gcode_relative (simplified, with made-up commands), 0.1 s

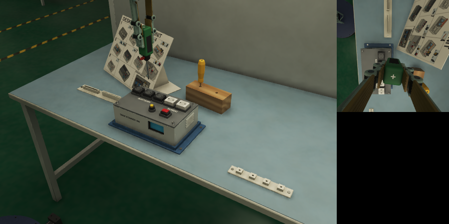R 702 -376 316, 2 -2 -100, 99 -12 2, 41. Base. Camera -196 -1096 759, 68 47 -56, 56 -83 -2

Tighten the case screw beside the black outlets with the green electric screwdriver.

G91 G1 X-4.4 Y6.4 Z-4.5 A0.0 B0.0 C0.0 S31.6
